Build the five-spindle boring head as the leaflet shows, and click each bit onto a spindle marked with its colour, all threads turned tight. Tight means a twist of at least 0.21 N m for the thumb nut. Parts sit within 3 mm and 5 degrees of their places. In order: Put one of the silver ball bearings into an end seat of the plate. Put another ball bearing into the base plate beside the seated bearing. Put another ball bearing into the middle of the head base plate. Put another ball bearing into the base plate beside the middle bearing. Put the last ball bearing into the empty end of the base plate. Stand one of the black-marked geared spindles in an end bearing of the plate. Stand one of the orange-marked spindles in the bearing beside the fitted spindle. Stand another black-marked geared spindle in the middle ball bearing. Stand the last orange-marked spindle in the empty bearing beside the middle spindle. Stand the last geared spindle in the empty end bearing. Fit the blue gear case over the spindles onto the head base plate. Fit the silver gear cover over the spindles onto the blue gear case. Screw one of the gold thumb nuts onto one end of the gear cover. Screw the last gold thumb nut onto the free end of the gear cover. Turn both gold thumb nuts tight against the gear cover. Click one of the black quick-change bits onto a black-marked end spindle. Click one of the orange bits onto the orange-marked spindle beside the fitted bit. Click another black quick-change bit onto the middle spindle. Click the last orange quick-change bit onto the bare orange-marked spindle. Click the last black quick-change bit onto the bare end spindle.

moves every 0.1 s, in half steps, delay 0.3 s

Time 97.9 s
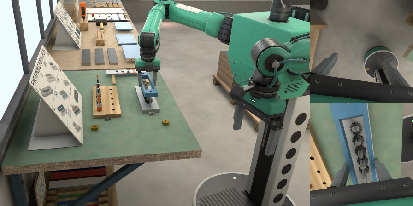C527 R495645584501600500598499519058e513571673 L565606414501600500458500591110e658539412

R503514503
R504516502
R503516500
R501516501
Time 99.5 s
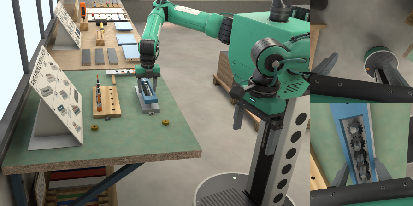C527 R495653584501600500598499519058e511574672 L565606414501600500458500591110e658539412

hold
hold
hold
R501510501
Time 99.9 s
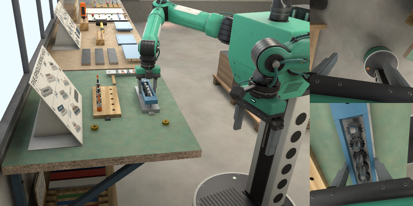C527 R495654584501600500598499519058e511574672 L565606414501600500458500591110e658539412

R501524501
R501526501
R501518501
R503508500
hold
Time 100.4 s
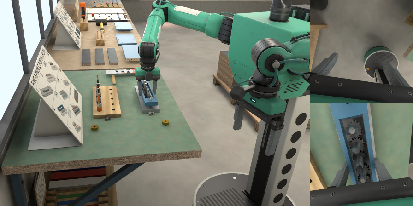C527 R495657584501600500598499519058e511575672 L565606414501600500458500591110e658539412

hold
hold
R501502501500500500513
hold
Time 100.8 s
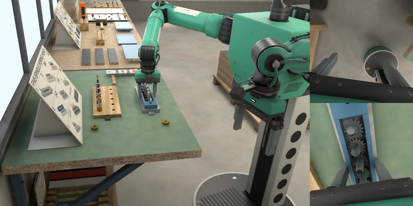C527 R495660584500600500598500519058e510576671 L565606414501600500458500591110e658539412

hold
hold
R501488501
R501468501
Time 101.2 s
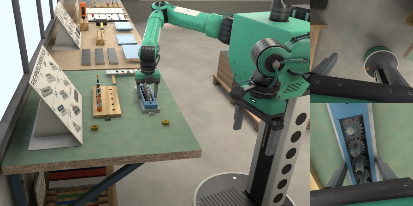C527 R495660584500600500598500519071e510577671 L565606414501600500458500591110e658539412

R498446513500506500500
R493426531500516500500e526480533
R485426549500526500500e537482545
R479442564500532500500e543494548
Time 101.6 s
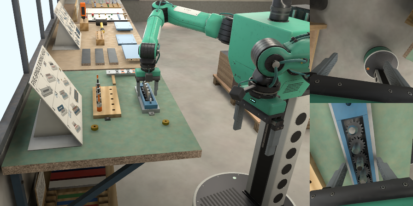C527 R495656585500600500598500518071e511576672 L565606414501600500458500591110e658539412

R478464571500536500500
R476478572500538500500
R475488574500538500500
R475494574500538500500
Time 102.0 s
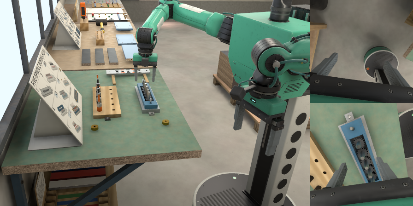C527 R491642596500600500600500497071e519573682 L565606414501600500458500591110e658539412

R476498572503538500500
R476500572503538500500
R476502572500538500503
R476502572500538500500
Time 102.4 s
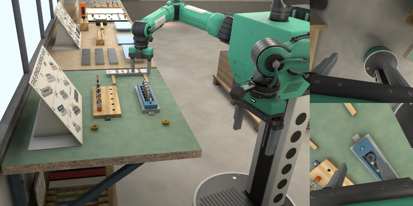C527 R486640612500600499595500468071e530577692 L565606414501600500458500591110e658539412

R476504572501538501500
R478504571501538501500
R478502571501538501500
R476502572500536500500
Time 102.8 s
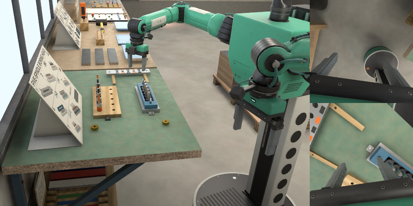C527 R480641628501600500581499442074e539581699 L565606414501600500458500591110e658539412

R476504572500536500500
R476506572501538501500
R476508572501538501500
R478512571501538501500
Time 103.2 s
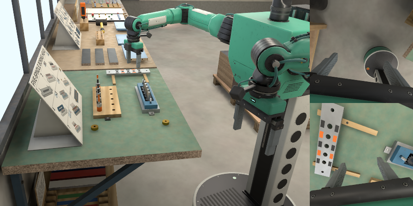C527 R475642644501600499561499421074e546584703 L565606414501600500458500591110e658539412

R478520571501538501500
R478530568500536500500
R483536553500528500500
R491538529501514501500
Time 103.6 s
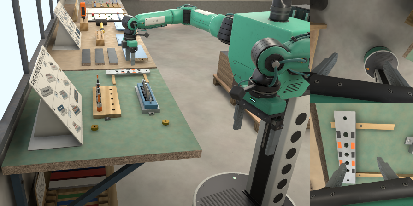C527 R469645660500600500536500407074e550585705 L565606414501600500458500591110e658539412

R498528510501506501500
R501512501
hold
hold
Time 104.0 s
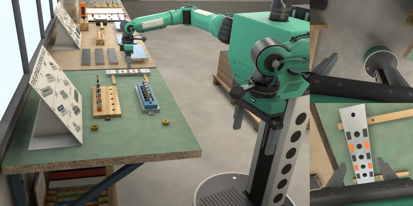C527 R466653670500600500519500402074e551586705 L565606414501600500458500591110e658539412

hold
hold
hold
R503496497
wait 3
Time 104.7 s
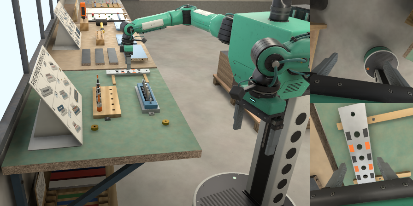C527 R466654670500600500518500402074e551586705 L565606414501600500458500591110e658539412

R503508500
R503520500
R503530500
R504534502
R503528500
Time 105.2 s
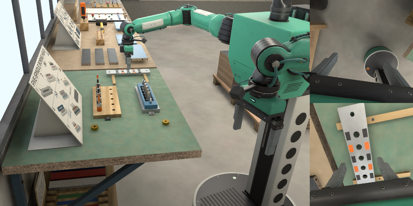C527 R466654670500600500519500402074e551586705 L565606414501600500458500591110e658539412

R503518500
R503508500
hold
hold
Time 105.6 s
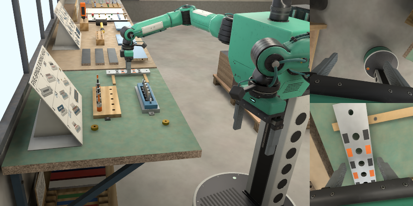C527 R466662670500600500519500402074e550585704 L565606414501600500458500591110e658539412

R503496500500500500460
R503498500500500500460
R501498499500500500460
R501498499500500500460
R501494499500498500490
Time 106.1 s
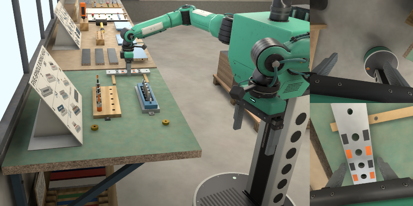C527 R466663670500600500519500402064e550585704 L565606414501600500458500591110e658539412

R503478497500498500490
R505460490500496500490
R515446468500484500500
R521442446500470500500
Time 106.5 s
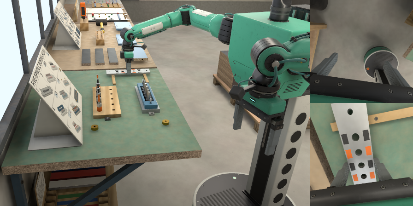C527 R466662670500600500519500402058e549585704 L565606414501600500458500591110e658539412

R525450435500464500500
R527462431500464500500
R525470429500464500500
R525474432500462500500
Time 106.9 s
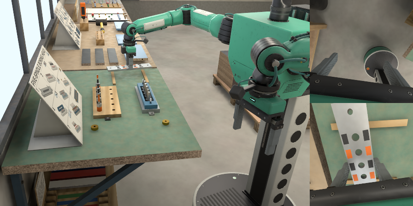C527 R469652662500600500535500406058e550585705 L565606414501600500458500591110e658539412

R525478432499462501500
R528480432499464499500
R528480432499464499500
R527482431500462500500
